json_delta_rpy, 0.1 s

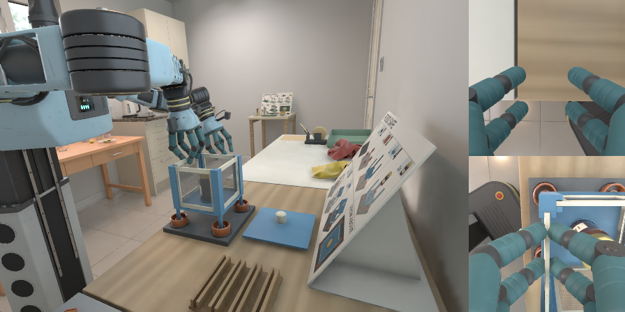R 364 -15 177, 9 11 -99, 89 -45 3, 0, tips 19 -6 131, 19 8 131, -19 7 131, -19 -7 130. L 457 195 130, 35 -18 -92, -47 -88 -1, 36, tips 19 26 131, 19 -26 131, -19 -26 131, -19 26 131. Base. Camera 459 -677 349, 4 96 -26, 100 -6 -6

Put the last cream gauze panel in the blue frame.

{}
